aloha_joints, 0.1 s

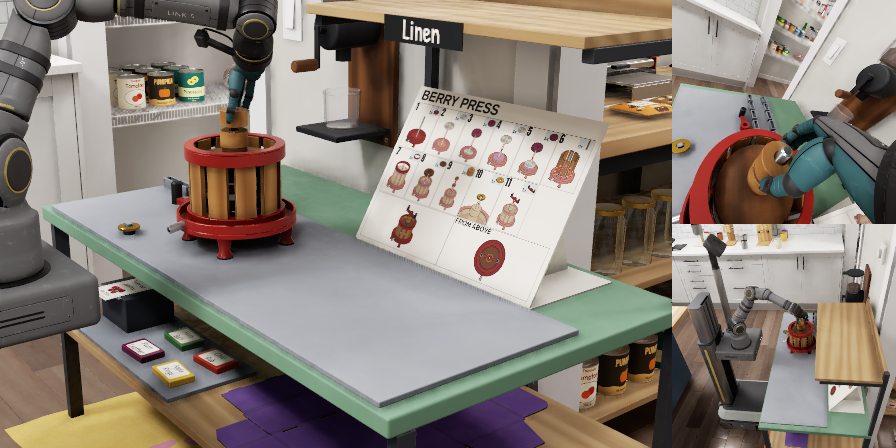R joints -37 30 -66 87 66 87 -74, 494 37 238, -21 19 -96, 70 71 -1, 42, tips 13 10 104, 18 65 106, 4 64 106. Torso joints 494. Base. Camera -350 -1388 558, 57 77 -30, 80 -60 0
[-0.646, 0.518, -1.148, 1.519, 1.157, 1.523, -1.296, 0.52, 0.013, 0.010, 0.104, 0.018, 0.065, 0.106, 0.004, 0.064, 0.106, 0.494, 0.000, 0.000, 0.000]

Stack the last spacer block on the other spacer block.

[-0.661, 0.535, -1.165, 1.541, 1.176, 1.516, -1.317, 0.52, 0.013, 0.009, 0.104, 0.018, 0.066, 0.106, 0.004, 0.065, 0.106, 0.494, 0.000, 0.000, 0.000]
